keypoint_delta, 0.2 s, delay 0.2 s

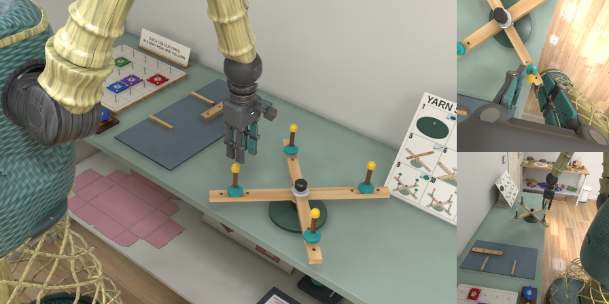R 53 877 1180, 2 100 0, -65 1 -76, 35. Base. Camera 1109, 1 60 80, 100 -2 0

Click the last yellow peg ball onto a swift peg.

R528435497496500499496499499 B500500500
